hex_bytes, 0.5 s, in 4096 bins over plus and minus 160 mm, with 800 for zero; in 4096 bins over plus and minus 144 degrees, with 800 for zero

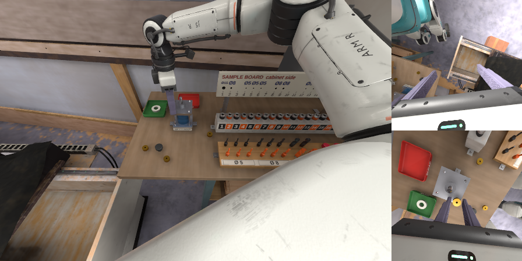R -96 354 417, 0 100 0, 23 0 -97, 34. L -384 144 9, 0 100 0, -89 0 -45, 128. Base. Head -26 50. Camera 489, 0 77 64, 100 0 0

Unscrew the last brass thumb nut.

8008008008008007EBFF2800800800800800800000800800800800800
